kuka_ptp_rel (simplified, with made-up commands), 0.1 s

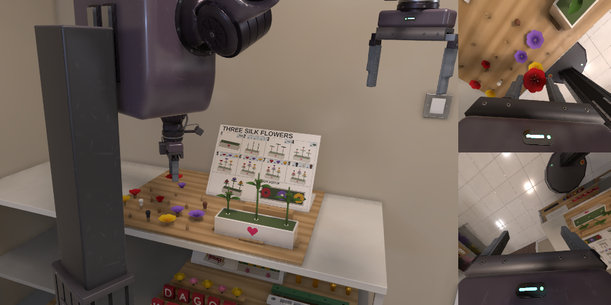R joints 27 138 -18 124 -76 43 111, 290 -438 558, 0 0 -100, 0 100 0, 110. L joints 69 67 -110 124 -60 -28 -66, 286 246 191, 0 0 -100, -46 -89 0, 48. Torso joints 934. Base. Camera -395 -692 622, 68 68 -29, 71 -70 3

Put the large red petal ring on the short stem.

R: PTP_REL {A1 0.06, A2 0.02, A3 -0.02, A4 0.03, A5 -0.01, A6 0.01, A7 -0.01}
L: PTP_REL {A1 1.19, A2 -4.35, A3 2.17, A4 -0.61, A5 -3.87, A6 1.72, A7 4.67}
L: GRIP(47.6)
